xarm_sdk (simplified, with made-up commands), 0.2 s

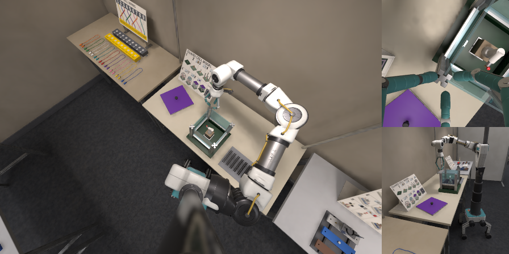R 533 67 1162, 0 0 -100, -96 29 0, 28, tips 0 -20 199, 18 10 199, -18 10 199. Base. Head 24 69. Camera 28 1 1992, 33 16 -93, 40 -92 -1
arm.set_servo_cartesian([533.4, 66.9, 1161.6, -179.8, 0.0, -106.8])
arm.set_gripper_position(136)
arm.move_thumb(0.0, -20.3, 199.2)
arm.move_index(17.7, 10.4, 199.3)
arm.move_middle(-17.6, 10.3, 199.0)
base.move(0.0, 0.0, 0.0)
head.move(23.8, 68.7)

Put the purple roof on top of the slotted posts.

arm.set_servo_cartesian([533.7, 69.8, 1161.2, -179.7, -0.2, -106.8])
arm.set_gripper_position(139)
arm.move_thumb(0.0, -20.4, 198.9)
arm.move_index(17.0, 10.5, 199.5)
arm.move_middle(-18.0, 10.4, 199.0)
base.move(22.8, 50.7, 1.0)
